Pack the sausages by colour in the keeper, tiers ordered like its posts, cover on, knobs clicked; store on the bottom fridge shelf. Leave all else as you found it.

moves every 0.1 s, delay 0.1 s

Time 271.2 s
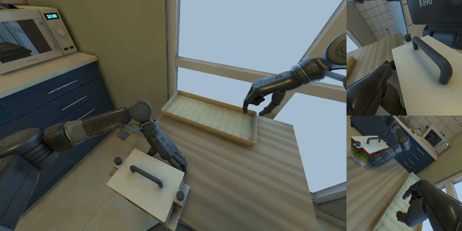C545 R570573327500600500405500532020t515523624i515571625m506543574r490540566l478539559e631543257 L490616297485594470409499542096t516537606i521370607m504370608r487369604l470377586e408576291 E497535

hold
Lt508498501
hold
hold
R501498500500503500500 L501497500t502495505i501505504m500504504r500504504l502505505
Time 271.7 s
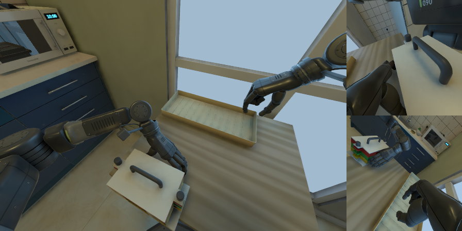C545 R570573327500600500405500532020t515523624i515571625m506543574r490541566l478539559e631543257 L490616297485594469409499542096t516537606i521370607m504370608r487369604l470377586e407576291 E497535

R504498502500507500500 L504493505t500489509i501510509m500510509r500510509l502510510
R508498504500512500500 L506484510t499488510i500512510m500511510r500512510l501512511
R510498506500515500500 L507475513t498490507i499512509m500512509r500512509l500512509
R511497507500517500500 L506463512t499493504i499513508m500513508r500513508l500510507
R511497508500517500500 L504453508t499495503i500513508m500513507r500513507l500510506e509475509
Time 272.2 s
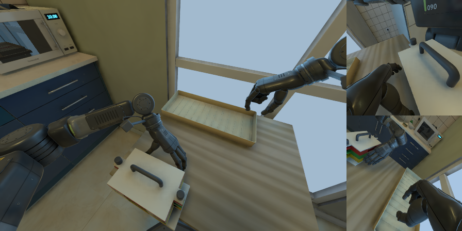C545 R573573329500600500410500544020t515523624i515571625m506543574r490541566l478539559e633544256 L492612300485594469409499542096t516527615i522381616m504380617r487380613l472390599e411573294 E497535

R512497507500517500500 L502447506t500496503i500513506m500512505r500512504l500510505e508471508
R512497506500517500500 L502447505t500495503i500512503m500512502r500511502l500510504e509471507
R511497507501517500500 L498450505500498500500t500492504i500509501m500511500r500511501l500510503e506473504
R511497508501517499500 L492456506501496500500t500490504i500510500m500511500r500513500l500510502e499477500
R511497507500517499500 L480469506502492500500t500488503i500512500m500512500r500512500l500512501e484483493
